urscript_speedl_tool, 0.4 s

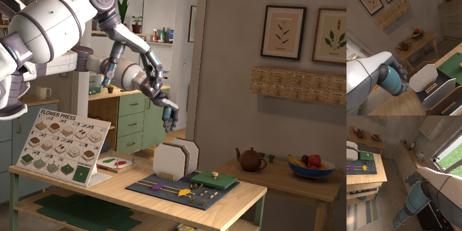R -111 155 1305, 1 100 -1, 94 -1 33, 119, tips 21 -14 152, 30 130 154, 6 130 155. L 22 464 2147, 7 100 5, -61 9 -79, 2, tips 22 -41 153, 24 -72 154, 9 -54 93. Base. Camera 687, 2 18 98, 100 -8 0

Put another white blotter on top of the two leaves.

speedl(in_tool([0.000, 0.000, 0.000, 0.00, 0.00, 0.00]), a=5) # right
rq_move(0) # right
set_thumb([0.000, 0.000, 0.000]) # right
set_index([0.000, 0.000, 0.000]) # right
set_middle([0.000, 0.000, 0.000]) # right
speedl(in_tool([0.114, -0.070, 0.017, 0.06, -0.05, -0.64]), a=5) # left
rq_move(254) # left
set_thumb([0.000, -0.001, 0.000]) # left
set_index([0.000, -0.002, 0.000]) # left
set_middle([0.000, 0.000, -0.003]) # left
set_base([0.000, 0.000, 0.000])
